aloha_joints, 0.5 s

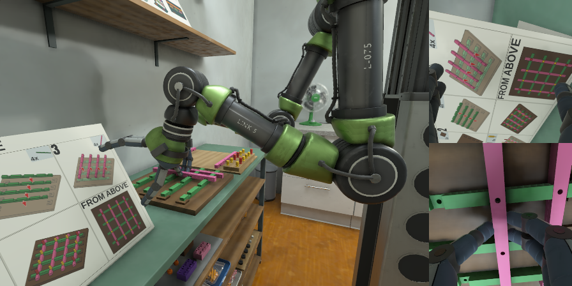R joints -13 16 87 37 -92 108, 551 -50 47, 0 -3 -100, 0 -100 3, 11, tips 0 -15 146, 12 14 147, -12 14 147. L joints 12 -15 135 0 -104 0, 471 302 166, 81 17 -56, -55 -12 -83, 126, tips 0 75 145, 12 -74 147, -12 -74 147. Torso joints 663. Base. Camera 101 659 336, 40 -89 -21, -91 -41 0
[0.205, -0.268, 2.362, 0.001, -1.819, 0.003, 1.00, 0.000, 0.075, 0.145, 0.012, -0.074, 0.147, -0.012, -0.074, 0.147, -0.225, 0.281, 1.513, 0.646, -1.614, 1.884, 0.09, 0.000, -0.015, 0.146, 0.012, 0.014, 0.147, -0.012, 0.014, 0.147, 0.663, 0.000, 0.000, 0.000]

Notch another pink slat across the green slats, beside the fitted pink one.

[0.205, -0.268, 2.362, 0.001, -1.819, 0.003, 1.00, 0.000, 0.075, 0.145, 0.012, -0.074, 0.147, -0.012, -0.074, 0.147, -0.227, 0.278, 1.482, 0.645, -1.586, 1.864, 0.00, 0.000, -0.007, 0.143, 0.012, 0.007, 0.145, -0.012, 0.006, 0.144, 0.663, 0.000, 0.000, 0.000]
